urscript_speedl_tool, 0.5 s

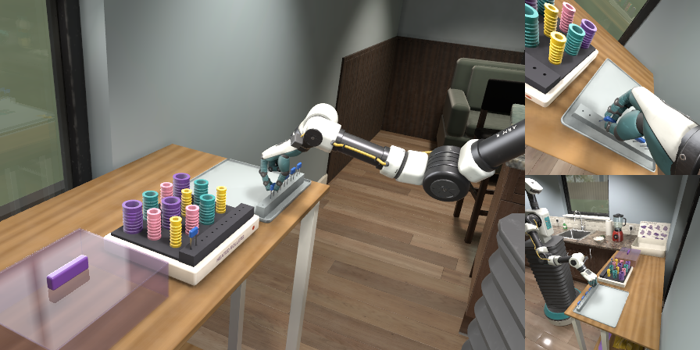R 68 532 1152, 0 100 0, -89 0 45, 3, tips 15 37 124, 24 56 126, 6 56 125, -10 40 61, -20 39 55. Base. Camera 601, 3 40 92, 100 -7 0

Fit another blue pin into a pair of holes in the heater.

speedl(in_tool([0.089, 0.002, -0.121, 0.00, 0.00, 0.00]), a=5)
rq_move(255)
set_thumb([0.000, 0.000, 0.000])
set_index([0.000, 0.000, 0.000])
set_middle([0.000, 0.000, 0.000])
set_ring([-0.001, 0.001, -0.008])
set_little([-0.001, 0.000, -0.003])
set_base([0.000, 0.000, 0.000])
